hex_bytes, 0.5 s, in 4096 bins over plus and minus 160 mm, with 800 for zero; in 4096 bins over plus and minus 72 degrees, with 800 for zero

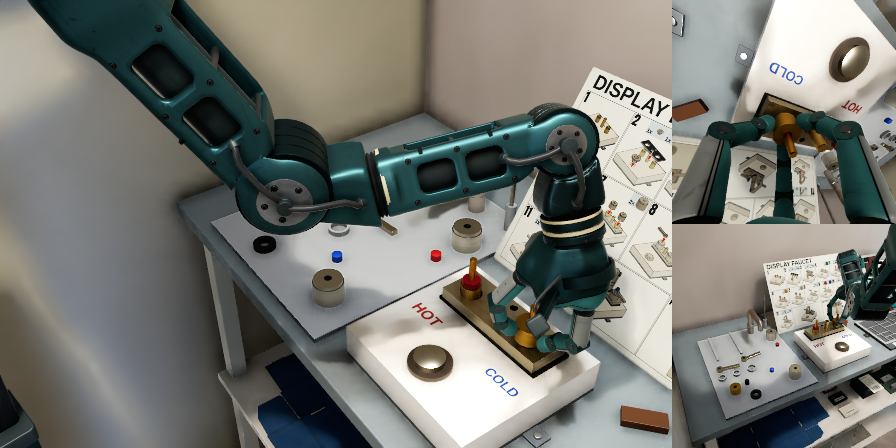R 202 605 611, -13 97 23, -48 -26 84, 29, tips 0 -21 152, 22 12 152, -20 11 153. Base. Camera 693, -2 59 80, 100 4 0

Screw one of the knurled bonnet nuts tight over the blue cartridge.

8188038057FB6BBCD9E728008008007FE801800800800800800800800
